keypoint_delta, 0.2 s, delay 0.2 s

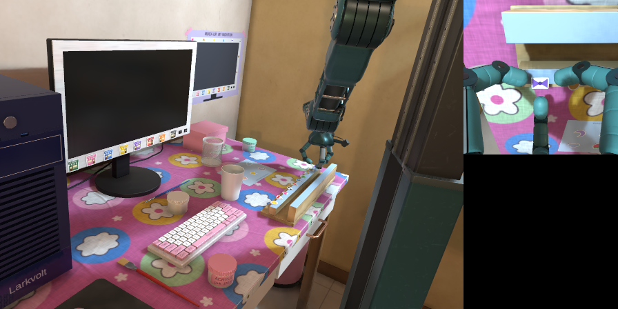R 390 506 1277, 0 100 0, -88 0 -48, 34, tips 0 -25 136, 22 13 136, -22 13 137. Base. Camera 548, 4 36 93, 99 -11 0

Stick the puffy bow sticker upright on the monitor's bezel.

R500504500494499498505499504t500501500i497499500m504497500 B500500500
